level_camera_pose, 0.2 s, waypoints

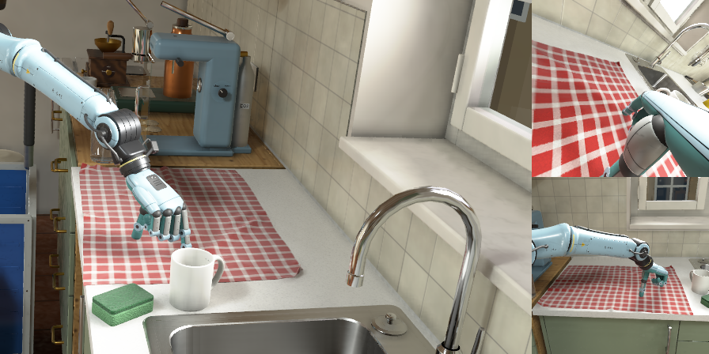R -144 696 1445, 0 100 0, 86 0 -51, 83, tips 19 -13 146, 19 124 148, 8 52 88, -12 48 79, -25 47 71. Camera 711, 4 34 94, 99 -11 0
R464674611500600500586500449083t500500500i500500500m500500500r500500500l500500500

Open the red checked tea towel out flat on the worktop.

R461674607500600500585500448081i499501499m500499500
